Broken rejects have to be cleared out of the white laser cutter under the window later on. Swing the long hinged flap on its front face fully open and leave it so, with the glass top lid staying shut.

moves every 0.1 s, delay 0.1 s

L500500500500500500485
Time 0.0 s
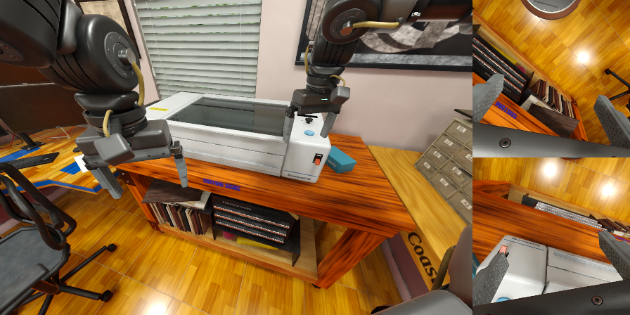C537 R548557347500600500403500477110e595489306 L458558302500600500403500477110e409473259

L501504507503498496500
L502510517507494491470
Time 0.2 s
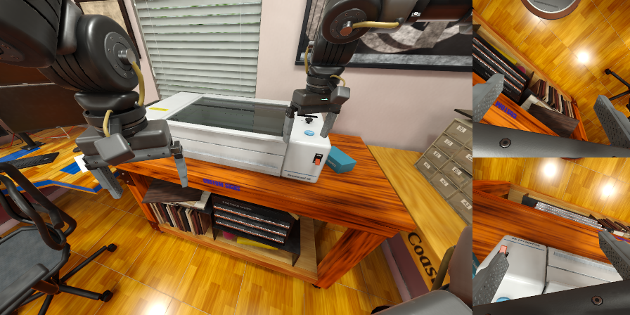C537 R548557347500600500403500477110e595489306 L458558303501600501403501477110e409473259

L502517530509492487500
L501524541511491486472
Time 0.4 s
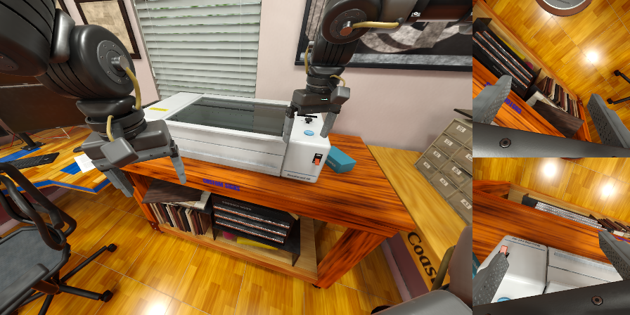C537 R548557347500600500403499477110e594489306 L458561307508599507404510472086e404476261

L501527547511491486500
L503528548511491485484
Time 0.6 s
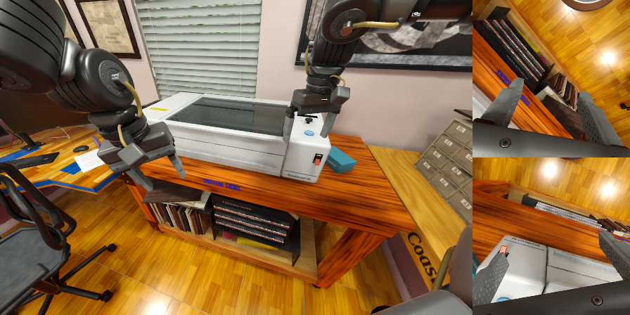C537 R548556347500600500403500477110e595489306 L459566317518597515408522467065e399481266

L504527548511491485500e478532524
L503527547512491486484e481533523
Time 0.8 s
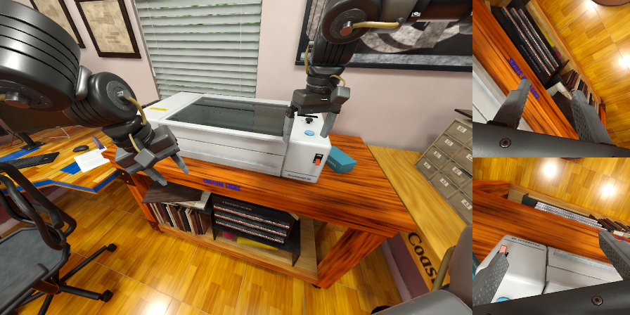C537 R548557347500600500403500477110e595489306 L460572327527593524413534463050e394488271

L501526547512491486500e482535522
L501526547511491485485
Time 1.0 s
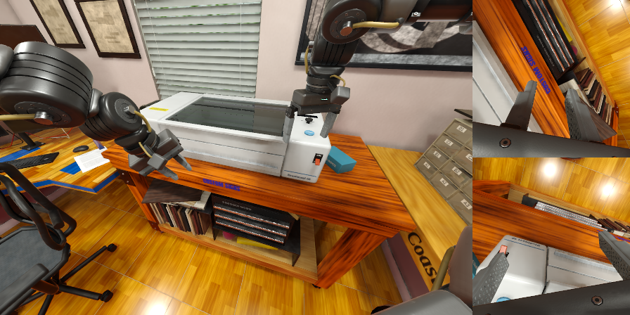C537 R548557347500600500403500477110e595489306 L460578337534588533420546461035e390495276

L501525547511491485500
L500526548511490486500
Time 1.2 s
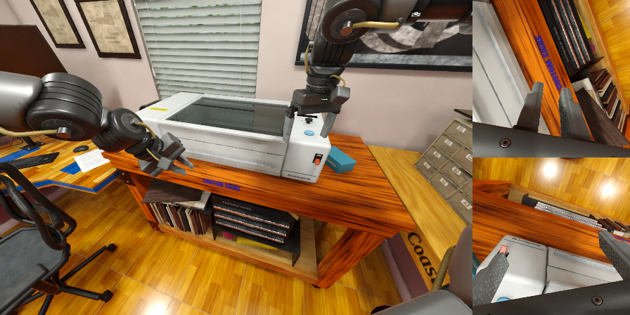C537 R548557347500600500403500477110e595489306 L461584347541581542428557460020e386503281

L500526548512490486500
L501525547512491486500
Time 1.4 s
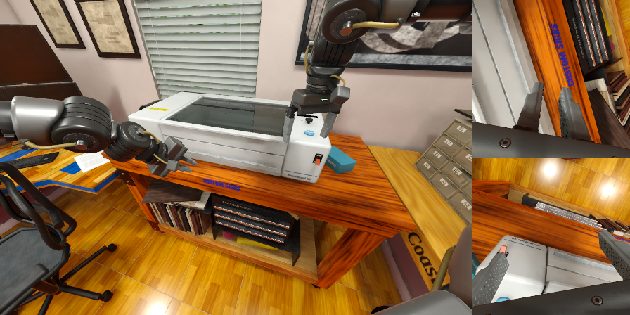C537 R548557347500600500403500477110e595489306 L461589357545573551437567460020e383512286

L500525547511491486500e494549517
L499525547511491486500
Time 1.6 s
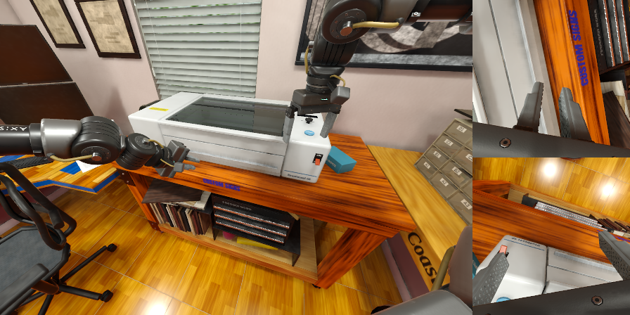C537 R548557347500600500403500477110e595489306 L461594367549564559447576462020e381523290

L500525547512491485500
L500525547512491485500
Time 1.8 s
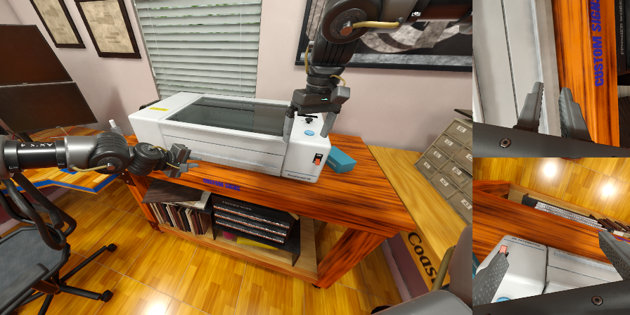C537 R548556347500600500403500477110e595488306 L461600377551554567458584465020e381533294

L499524544512491486500e510554513
L499520540512491486500e517546513
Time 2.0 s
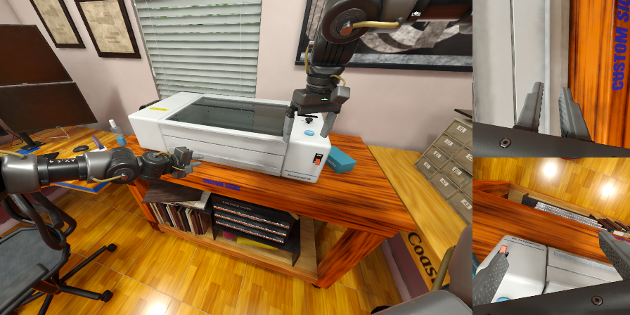C537 R548556347500600500403500477110e595489306 L461605387552543574470590469020e382546297

L500515533511491486500e519540511
L499511525511491486500e518537508
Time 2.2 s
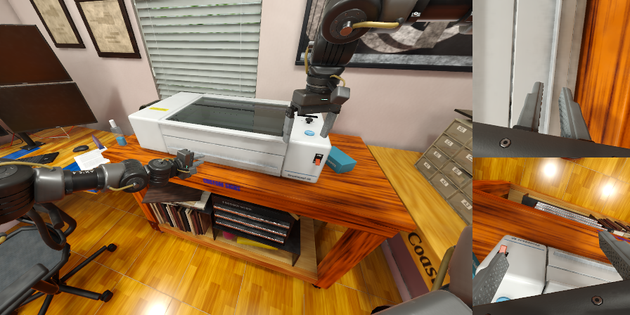C537 R548557347500600500403500477110e595488306 L461609395550531581481595475020e385555299

L499506515509493489500e513527504
Le506515502
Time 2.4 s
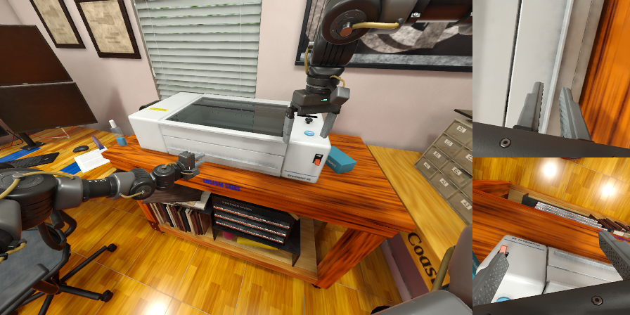C537 R548557347500600500403500477110e595489306 L461612400548521585492598481020e389563301

L500498501502499499500
hold
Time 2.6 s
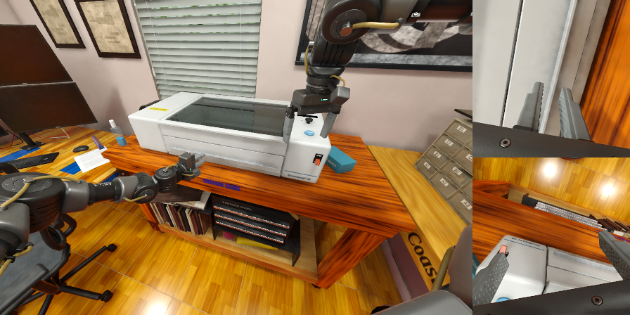C537 R548557347500600500403500477110e595488306 L460612400547518587495598483020e390566301

L501499500
hold
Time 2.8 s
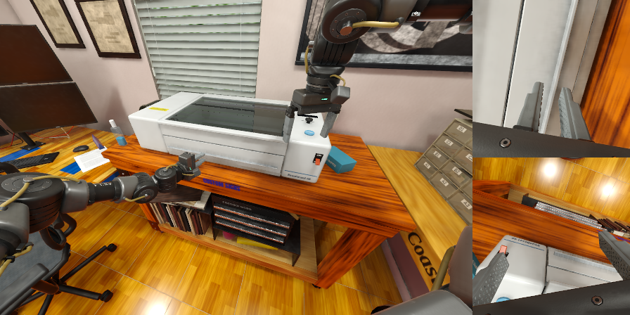C537 R548556347500600500403500477110e595488306 L461611400546517587494598483020e390567302

hold
L501500501
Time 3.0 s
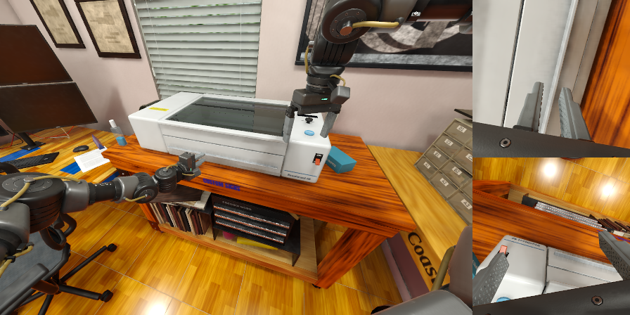C537 R548556347500600500403500477110e595488306 L461612400547517587494598483020e390567302

hold
L501500500
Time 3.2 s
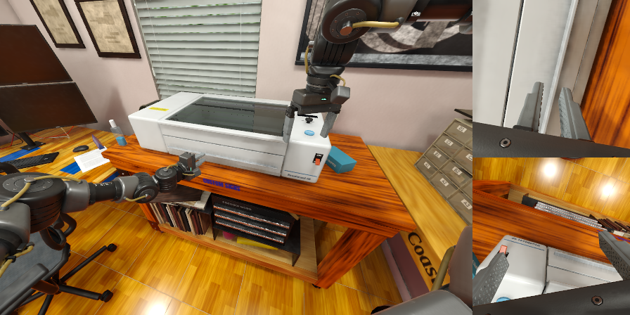C537 R548556347500600500403500477110e595488306 L461612401547517587494598483020e390567302

hold
hold
L503504508502500499500
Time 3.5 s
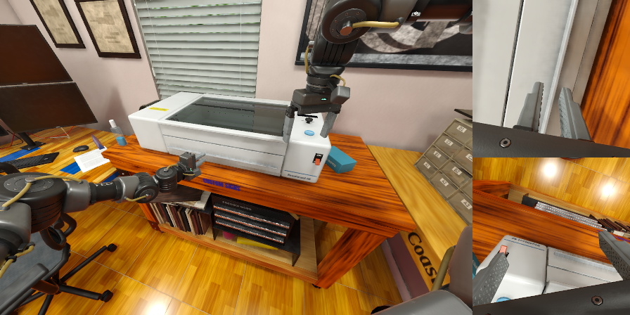C537 R548556347500600500403500477110e595488306 L461612401547517587494598483020e391567302

L506508517505500498500
L507510519505500498500
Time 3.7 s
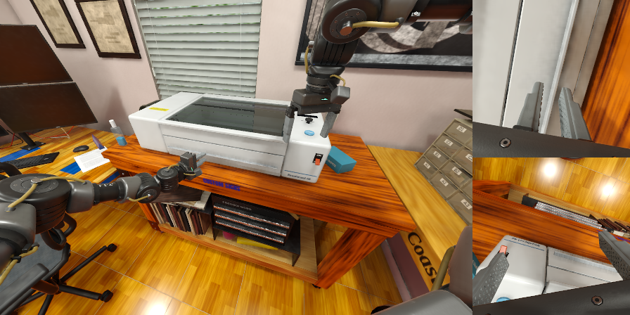C537 R548556347500600500403500477110e595489306 L462613403547515587495599485020e392568302

L506507517504500499500
L504503512
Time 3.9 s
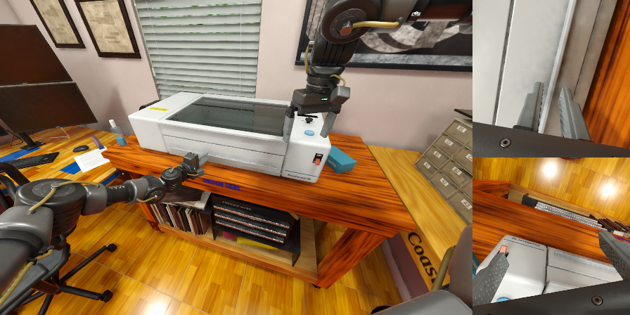C537 R548556347500600500403500477110e595488305 L463615407547511587497599489020e397573303

L502502507
hold
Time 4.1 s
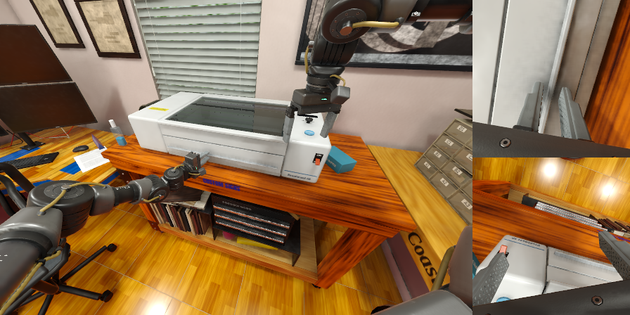C537 R548557347500600500403500477110e595488305 L464615409547510588497599490020e400576304

hold
L500500501500499500480
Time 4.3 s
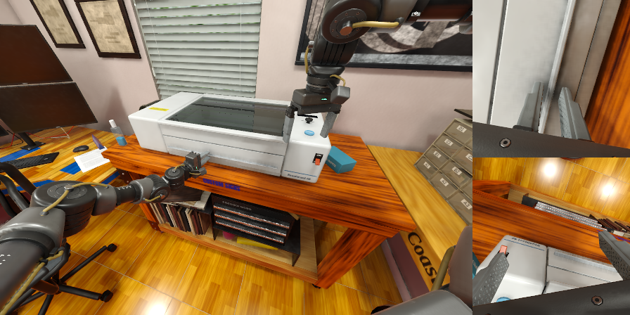C537 R548556347500600500403500477110e595488306 L464615410547510588497599490020e401576305

L500500501
L500500500500500500500
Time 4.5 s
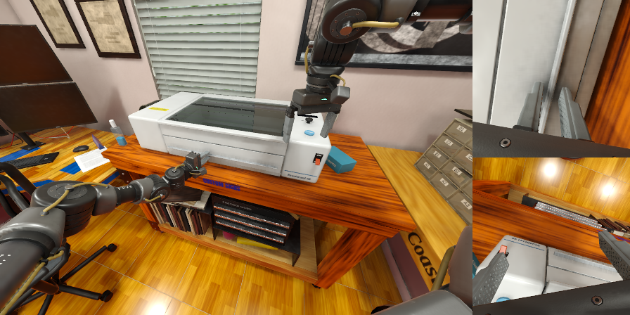C537 R548556347500600500403500477110e595488306 L464615410546510588497599490020e401576305

hold
hold
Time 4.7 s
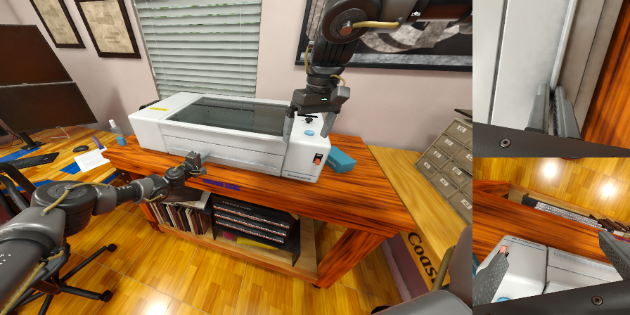C537 R548556347500600500403500477110e594488306 L464615410546510588497599491006e401576305

hold
hold
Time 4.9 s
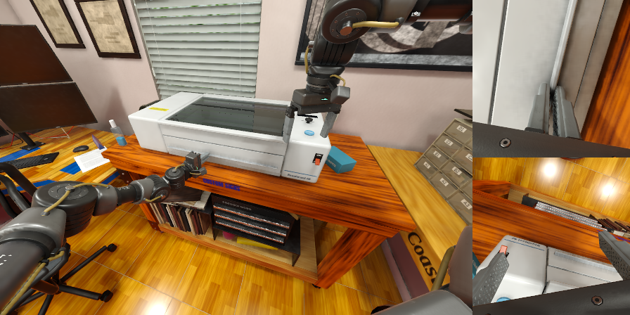C537 R548556347500600500403500477110e595489306 L464615410547509588497600491006e401576305

L499504497500500499500
L498507494501500499500e499502498
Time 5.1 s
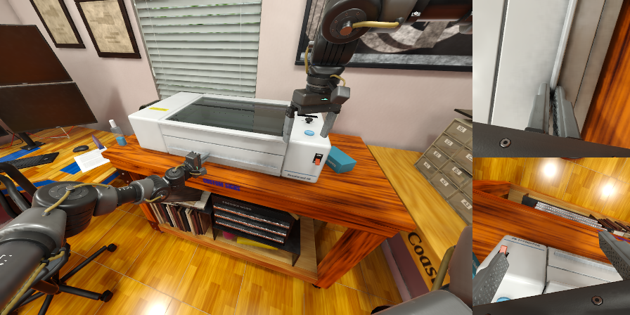C537 R548556347500600500403500477110e595489306 L464615410547509588497600492006e401577305

L497509490501500499500e498501499
L496510486500500499500e495500498
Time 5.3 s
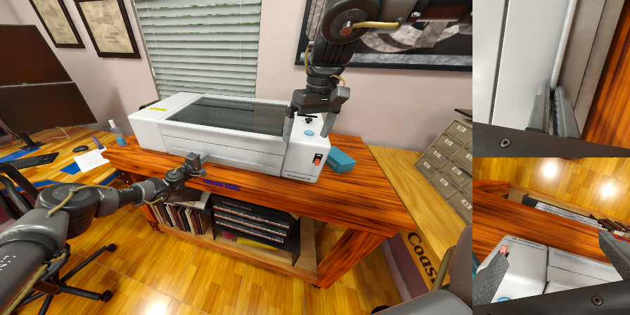C537 R548557347500600500403500477110e594489305 L464615410547505588498600495006e402578304

L495510483499500500500e492499498
L494510481499500500500e490497496
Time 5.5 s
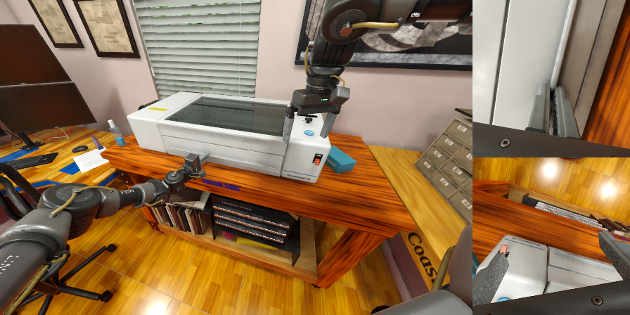C537 R548557347499600499403499477110e594489305 L463615409547502588499600498006e402578303

L494510480e489496497
L495507486496501501513
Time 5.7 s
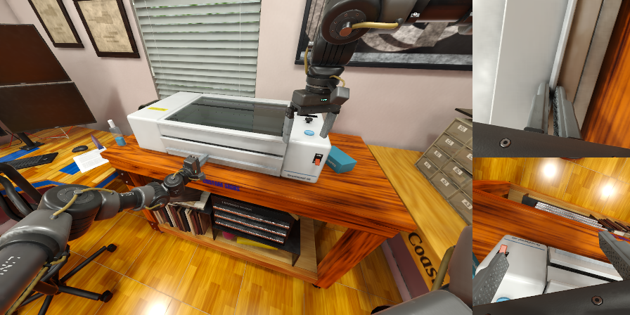C537 R548557347500600499403499477110e594489305 L463616407546500589500600501008e402579303

hold
L498504492
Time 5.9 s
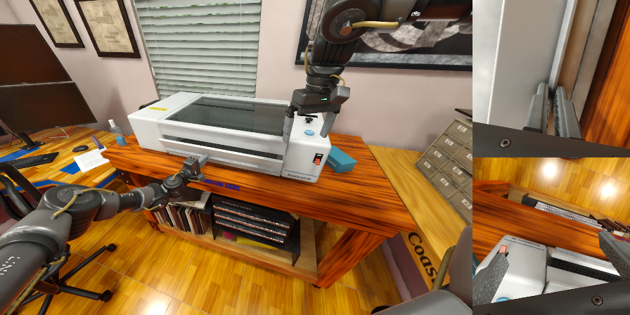C537 R548557347500600500403500477110e594488305 L463616406547500588500600500009e402579304

hold
L499498499498500500500
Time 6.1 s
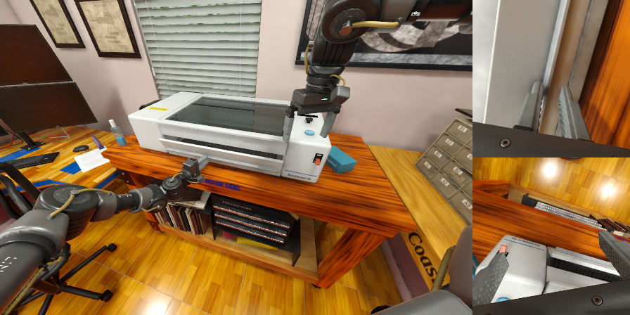C537 R548556347500600500403500477110e594488306 L463618405547502588499600498020e400579304

L500500501
L502500502
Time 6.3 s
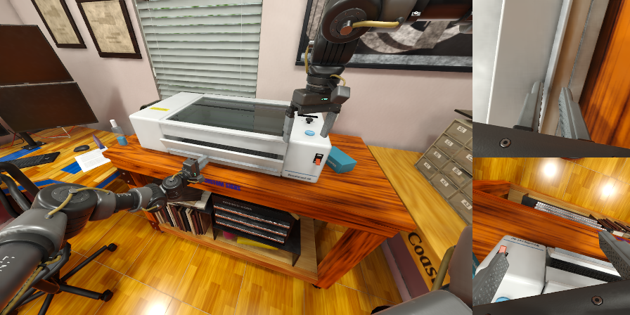C537 R548556347500600500403500477110e595488306 L463618405547503588499600497020e400578304

hold
hold
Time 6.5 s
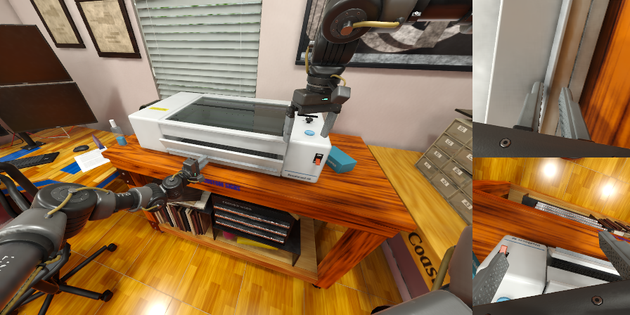C537 R548557347500600500403500477110e595488305 L463618405547503588499600497020e400577304

hold
hold
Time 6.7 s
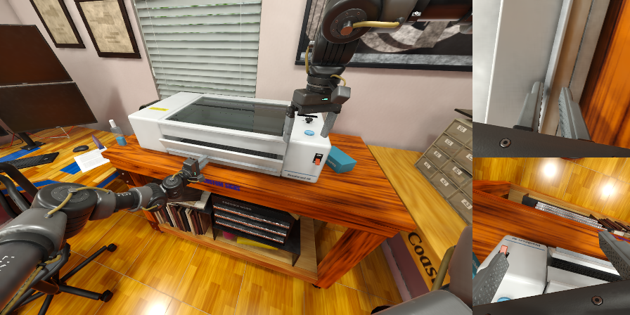C537 R548556347500600500403500477110e595488306 L463617405547503588499600497020e400577304

L498500499
L497500498
